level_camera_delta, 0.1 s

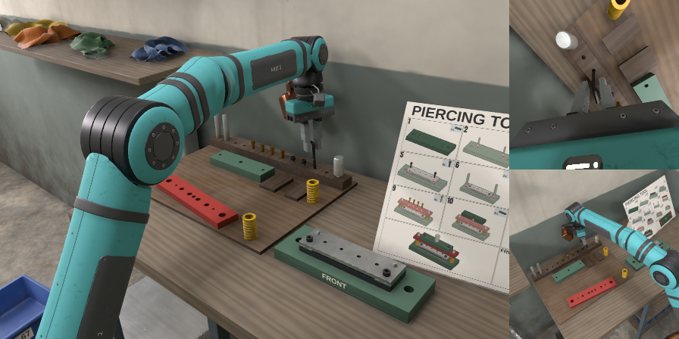R 114 481 1071, 4 99 -11, -92 0 -40, 19. Base. Camera 572, -3 45 89, 100 6 0

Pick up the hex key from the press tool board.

R501521498500500500500 B500500500
